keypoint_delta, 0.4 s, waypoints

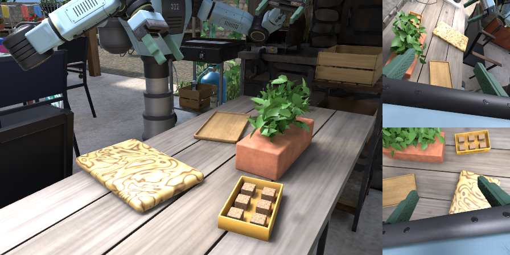R -56 114 798, 54 80 -26, -33 -9 -94, 110. L 275 21 1072, -57 47 -67, -81 -21 55, 110. Camera 409, 0 36 93, 100 1 0

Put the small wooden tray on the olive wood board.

R580541508438516562557509551 L500500500
